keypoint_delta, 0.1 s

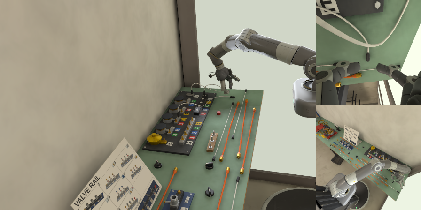R 380 960 1976, 32 95 -7, 48 -9 87, 36, tips 0 -30 158, 30 125 156, 0 29 160, -30 121 160. Base. Camera 1019, -6 46 89, 99 12 0

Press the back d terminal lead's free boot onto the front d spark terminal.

R511532497504500507496501495t500503500i500499501m500495500r500503497 B500500500
